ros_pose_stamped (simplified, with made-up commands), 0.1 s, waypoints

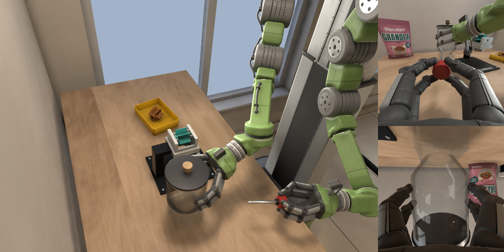R 619 238 899, 92 13 -37, -14 99 0, 103, tips 18 -61 148, 18 58 147, -18 58 147, -18 -60 147. L 389 363 869, 93 -36 0, -36 -93 0, 10, tips 20 13 145, 18 -13 146, -18 -10 145, -18 12 145. Base. Camera 848 670 1559, -34 -67 -66, -91 41 5
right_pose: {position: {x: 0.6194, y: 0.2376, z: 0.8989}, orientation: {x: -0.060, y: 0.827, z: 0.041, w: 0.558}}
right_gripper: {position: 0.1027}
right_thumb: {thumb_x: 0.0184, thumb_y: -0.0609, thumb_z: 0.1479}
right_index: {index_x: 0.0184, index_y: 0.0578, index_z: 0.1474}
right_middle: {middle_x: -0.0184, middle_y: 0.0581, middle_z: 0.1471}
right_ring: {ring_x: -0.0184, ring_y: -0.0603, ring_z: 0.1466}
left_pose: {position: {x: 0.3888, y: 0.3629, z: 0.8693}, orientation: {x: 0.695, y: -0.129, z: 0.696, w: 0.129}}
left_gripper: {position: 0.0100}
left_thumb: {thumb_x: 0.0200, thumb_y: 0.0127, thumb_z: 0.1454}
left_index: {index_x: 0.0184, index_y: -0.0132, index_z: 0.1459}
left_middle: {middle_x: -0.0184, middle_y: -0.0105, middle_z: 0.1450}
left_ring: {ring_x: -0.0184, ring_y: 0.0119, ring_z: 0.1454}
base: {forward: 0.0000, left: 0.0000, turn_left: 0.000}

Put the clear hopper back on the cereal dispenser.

right_pose: {position: {x: 0.6177, y: 0.2361, z: 0.9235}, orientation: {x: -0.059, y: 0.830, z: 0.039, w: 0.553}}
right_gripper: {position: 0.0881}
right_thumb: {thumb_x: 0.0184, thumb_y: -0.0493, thumb_z: 0.1495}
right_index: {index_x: 0.0184, index_y: 0.0376, index_z: 0.1485}
right_middle: {middle_x: -0.0184, middle_y: 0.0378, middle_z: 0.1483}
right_ring: {ring_x: -0.0184, ring_y: -0.0356, ring_z: 0.1482}
left_pose: {position: {x: 0.3888, y: 0.3625, z: 0.8696}, orientation: {x: 0.694, y: -0.129, z: 0.696, w: 0.129}}
left_gripper: {position: 0.0000}
left_thumb: {thumb_x: 0.0180, thumb_y: -0.0047, thumb_z: 0.1372}
left_index: {index_x: 0.0184, index_y: 0.0149, index_z: 0.1308}
left_middle: {middle_x: -0.0184, middle_y: 0.0147, middle_z: 0.1309}
left_ring: {ring_x: -0.0184, ring_y: -0.0145, ring_z: 0.1313}
base: {forward: -0.0002, left: 0.0001, turn_left: 0.000}
